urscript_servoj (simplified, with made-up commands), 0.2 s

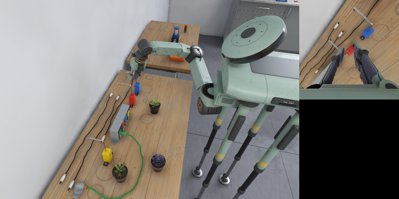R joints 73 109 -66 107 -80 95 88, 710 -127 210, 32 -8 -94, -72 -66 -19, 28. Torso joints 618. Base. Camera 395 866 975, 15 -72 -68, -97 -22 2
servoj([1.2677, 1.8966, -1.1450, 1.8619, -1.3969, 1.6612, 1.5358])
rq_move(196)
set_torso([0.618])
set_base([0.000, 0.000, 0.0000])

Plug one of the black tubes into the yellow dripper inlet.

servoj([1.3054, 1.8917, -1.1766, 1.7804, -1.4417, 1.6513, 1.5332])
set_base([0.000, 0.000, -0.0001])
